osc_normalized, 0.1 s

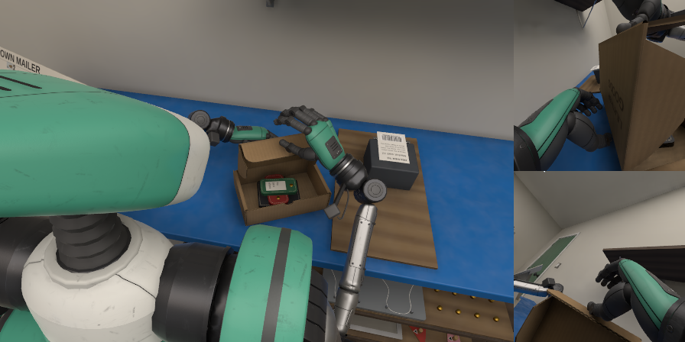R 471 -163 1026, 46 85 -26, 12 23 97, 42, tips 16 18 125, 21 74 125, 4 74 125, -12 75 122, -27 77 109. L 537 -127 851, -16 -49 -86, -48 80 -36, 50, tips 15 -14 124, 21 -80 125, 4 -79 125, -13 -80 122, -27 -82 109. Base. Camera -81 -216 1513, 65 13 -74, 20 -98 0

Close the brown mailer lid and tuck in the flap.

[0.001, 0.004, -0.001, -0.026, 0.015, 0.000, 0.04, -0.003, -0.007, 0.000, 0.000, 0.007, -0.001, 0.000, 0.012, 0.002, 0.000, 0.010, 0.000, 0.000, 0.010, 0.000, 0.000, 0.000, 0.000, 0.000, 0.000, 0.000, -0.04, 0.000, 0.000, 0.000, 0.000, 0.000, 0.000, 0.000, 0.000, 0.000, 0.000, 0.000, 0.000, 0.000, 0.000, 0.000, 0.000, 0.000, 0.000]
